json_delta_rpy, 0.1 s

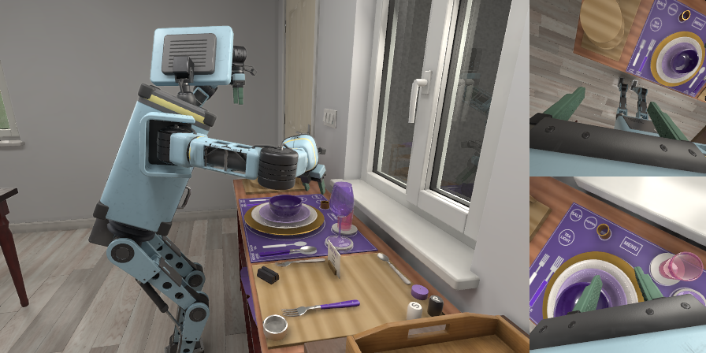R 569 -161 145, 40 30 -87, 59 -81 -1, 58. L 355 246 470, 0 0 -100, 0 -100 0, 110. Base. Camera 79 -1151 524, 27 92 -29, 96 -28 -1

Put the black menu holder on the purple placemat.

{"right": {"position": {"x": -16.2, "y": -17.3, "z": 1.7}, "rotation": {"roll": -0.3, "pitch": 0.5, "yaw": -0.2}, "grip": 0.55}}
